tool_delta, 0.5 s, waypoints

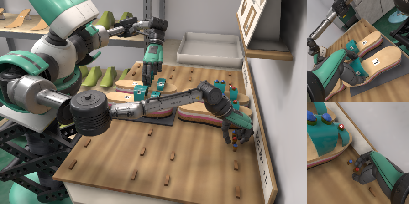R 270 549 688, 5 100 0, 99 -5 14, 28, tips 15 25 125, 24 68 125, 7 68 125, -10 40 66, -21 39 59. L -16 473 992, -1 100 0, 19 0 98, 57, tips 15 -11 124, 24 -82 125, 7 -82 125, -10 -42 56, -22 -42 51. Base. Camera 581, 0 51 86, 100 0 0

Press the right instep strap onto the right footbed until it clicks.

R500500509500500500501t500500500i500500500m500500500r500500500l500500500 L500500500500500500485t502471494i499515498m500515496r500500500l501500500 B500500500
